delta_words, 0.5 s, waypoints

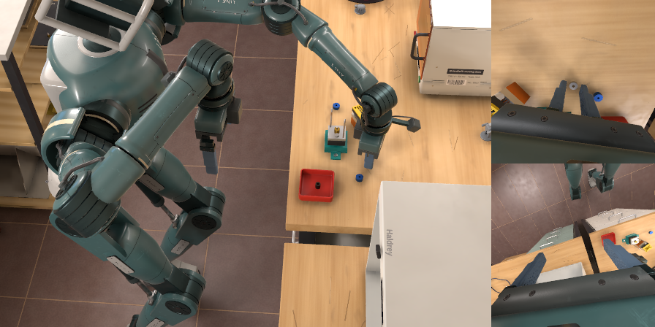R -95 1076 874, 0 100 0, 20 0 98, 110. L 237 1427 1097, 0 100 0, -35 0 -94, 26. Base. Camera 1448, -3 79 61, 100 4 0

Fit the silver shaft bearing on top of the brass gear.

R right 0 L down 7 near 1 B500500500
